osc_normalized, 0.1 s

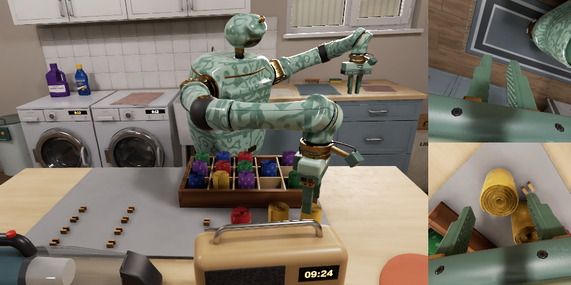R 629 -389 107, 0 0 -100, 23 -97 0, 64. L 432 339 213, 0 -1 -100, -69 -72 0, 20. Base. Camera 900 -967 504, -66 65 -37, 71 70 -4

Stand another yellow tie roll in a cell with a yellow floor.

[0.006, 0.001, -0.055, 0.000, 0.000, 0.000, -0.17, 0.000, 0.000, 0.000, 0.000, 0.000, 0.000, 0.63, 0.000, 0.000, 0.000]
